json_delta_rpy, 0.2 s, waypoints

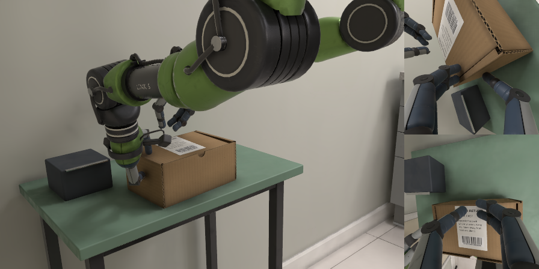R 549 -63 142, 33 17 -93, -9 -97 -21, 16, tips 0 -17 145, 12 16 146, -12 16 147. L 501 67 88, 47 -63 -61, -37 49 -79, 38, tips 0 27 145, 12 -27 146, -12 -29 146. Base. Camera -166 586 387, 66 -70 -28, -74 -67 -4

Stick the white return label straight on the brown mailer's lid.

{"right": {"position": {"x": -1.6, "y": 3.4, "z": -14.7}, "rotation": {"roll": 0.0, "pitch": 0.1, "yaw": 1.5}, "thumb": {"thumb_x": 0.0, "thumb_y": 0.1, "thumb_z": 0.0}, "index": {"index_x": 0.0, "index_y": -0.4, "index_z": 0.3}, "middle": {"middle_x": 0.0, "middle_y": 0.5, "middle_z": 0.6}}, "left": {"position": {"x": 0.1, "y": -0.5, "z": -2.6}, "rotation": {"roll": -0.1, "pitch": 0.3, "yaw": 0.2}, "grip": 0.19, "thumb": {"thumb_x": 0.0, "thumb_y": -4.3, "thumb_z": -0.7}, "index": {"index_x": 0.0, "index_y": 3.6, "index_z": -0.7}, "middle": {"middle_x": 0.0, "middle_y": 4.6, "middle_z": -0.8}}, "base": {"forward": -0.1, "left": 0.0, "turn_left": 0.0}}
